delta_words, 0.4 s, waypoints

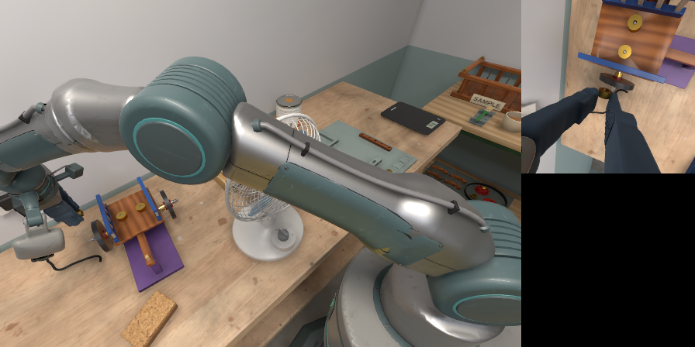R -470 492 364, -13 97 21, 55 25 -80, 17. Base. Camera 658, -3 70 71, 100 4 0

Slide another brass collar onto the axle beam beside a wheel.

R left 36 down 81 near 25 tipaway 3 tipleft 2 close 4 B500500500
